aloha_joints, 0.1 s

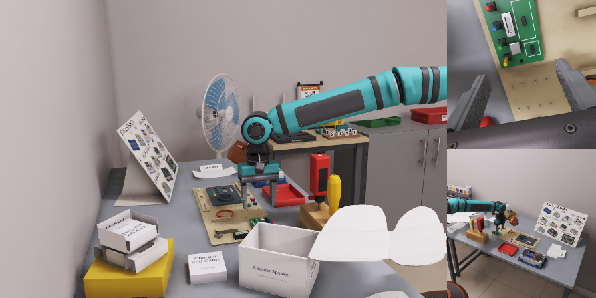R joints 25 5 101 0 74 69, 642 -267 71, 0 0 -100, 100 -7 0, 72. Camera 998 720 515, -24 -94 -26, -96 26 -4
[0.431, 0.089, 1.767, 0.002, 1.285, 1.207, 0.65]

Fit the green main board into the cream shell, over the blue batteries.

[0.429, 0.097, 1.798, 0.003, 1.246, 1.208, 0.65]
